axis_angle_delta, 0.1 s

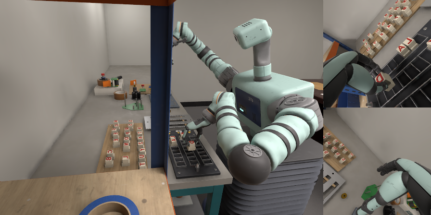R 469 -339 324, 0 0 -100, 100 0 0, 81, tips 13 -10 103, 18 89 104, 3 90 105. L 418 92 73, 4 0 -100, -100 0 -4, 18, tips 12 -24 104, 18 -55 105, 3 -55 105. Base. Camera 637 689 470, -14 -92 -37, -99 15 2

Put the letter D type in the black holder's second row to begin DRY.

right position: -0.1 -0.1 0.0
left position: -0.1 0.0 0.0; rotation: 0.94 -0.23 0.24 0.2; gripper: 0.3; thumb: 0.0 -0.6 -0.1; index: 0.0 0.4 -0.1; middle: 0.0 0.3 -0.1
